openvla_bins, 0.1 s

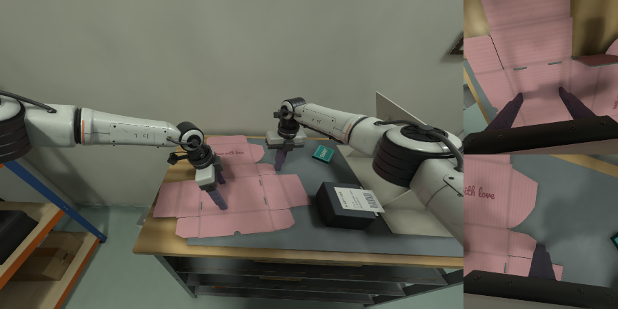R 189 51 690, 0 74 67, 100 -6 7, 0. L -32 135 589, 29 70 66, -8 -67 74, 94. Base. Head 0 42. Camera 520, 0 -74 -67

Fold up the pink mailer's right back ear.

125 128 128 128 128 128 1 128 128 128 128 128 128 188 128 128 128 128 128
